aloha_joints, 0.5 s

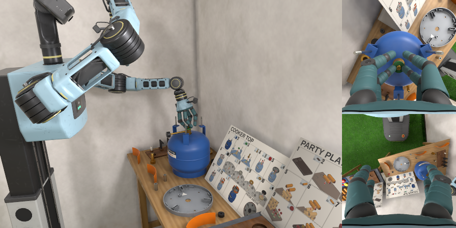R joints 118 2 -63 89 -59 115 -169, 281 48 1338, 0 0 -100, 0 100 0, 112, tips 19 -66 131, 19 66 131, -19 66 131, -19 -66 131. L joints 45 57 -46 81 77 -74 59, 558 348 957, 24 -24 -94, -71 -70 0, 12, tips 19 15 131, 19 -14 131, -19 -14 131, -19 14 131. Torso joints 786. Base. Camera 371 -1014 1466, 7 95 -31, 99 -9 -5
[0.794, 0.989, -0.798, 1.419, 1.340, -1.294, 1.021, 0.11, 0.019, 0.015, 0.131, 0.019, -0.014, 0.131, -0.019, -0.014, 0.131, -0.019, 0.014, 0.131, 2.066, 0.041, -1.098, 1.556, -1.027, 2.010, -2.951, 1.00, 0.019, -0.066, 0.131, 0.019, 0.066, 0.131, -0.019, 0.066, 0.131, -0.019, -0.066, 0.131, 0.786, 0.000, 0.000, 0.000]

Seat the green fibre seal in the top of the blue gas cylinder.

[0.795, 0.992, -0.795, 1.423, 1.341, -1.298, 1.023, 0.11, 0.019, 0.015, 0.131, 0.019, -0.014, 0.131, -0.019, -0.015, 0.131, -0.019, 0.014, 0.131, 2.066, 0.040, -1.098, 1.555, -1.027, 2.011, -2.952, 1.00, 0.019, -0.066, 0.131, 0.019, 0.066, 0.131, -0.019, 0.066, 0.131, -0.019, -0.066, 0.131, 0.786, 0.000, 0.000, 0.000]
